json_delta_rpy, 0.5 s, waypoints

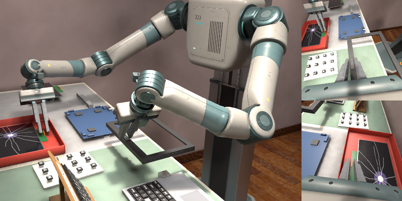R 756 -257 8, 11 58 -81, 98 -19 0, 15. L 620 97 88, -12 -59 -80, -98 20 0, 22. Base. Camera 1152 838 531, -61 -71 -34, -76 64 3

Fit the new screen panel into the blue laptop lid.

{"right": {"position": {"x": -20.5, "y": -34.0, "z": 73.0}, "rotation": {"roll": -1.5, "pitch": 0.5, "yaw": -0.1}}, "left": {"position": {"x": -0.1, "y": 0.3, "z": 0.2}, "grip": 0.00}, "base": {"forward": -0.1, "left": 0.1, "turn_left": 0.0}}
